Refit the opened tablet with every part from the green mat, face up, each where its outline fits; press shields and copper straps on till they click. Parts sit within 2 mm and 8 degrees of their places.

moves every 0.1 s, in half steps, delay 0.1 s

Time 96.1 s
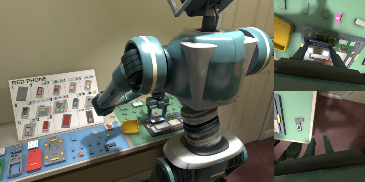C526 R609648504500600499570501571027e675558492 L536657483501600501592499539073e471612443

L523514480
hold
hold
L500500500
hold
hold
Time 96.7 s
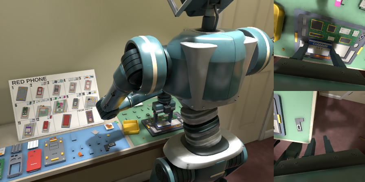C526 R609648504500600499570501571027e675558492 L540659479501600501592499539073e473614442

L498504499
L496506499500498500500
L496508499
L498506499
L500504500
L500504500
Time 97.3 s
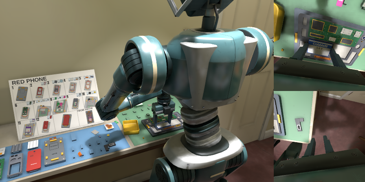C526 R609648504500600499570501571027e675558492 L539661479501600501592499540073e473614441

hold
hold
hold
L500500500500500500514
L500500500500500500503
